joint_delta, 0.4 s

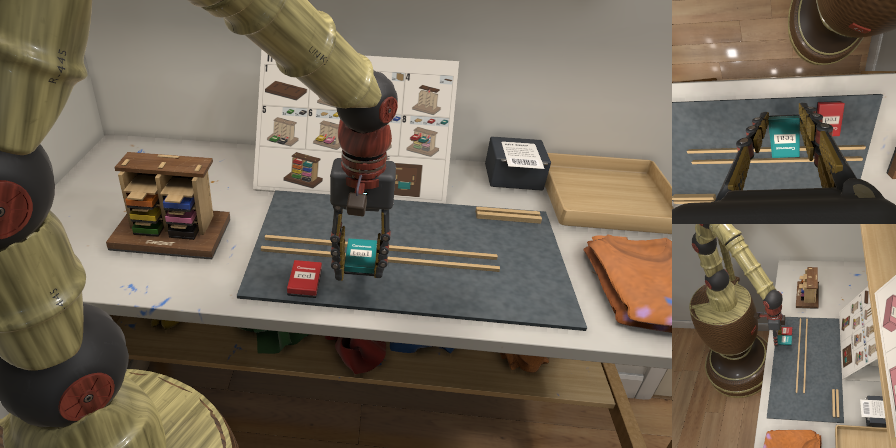R joints 21 -3 26 110 -1 47 -39, 451 -161 87, 1 -2 -100, -34 94 -2, 48. Torso joints 68. Base. Camera -203 -417 662, 74 34 -58, 43 -90 3

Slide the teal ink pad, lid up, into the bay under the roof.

R384422496569507519611490
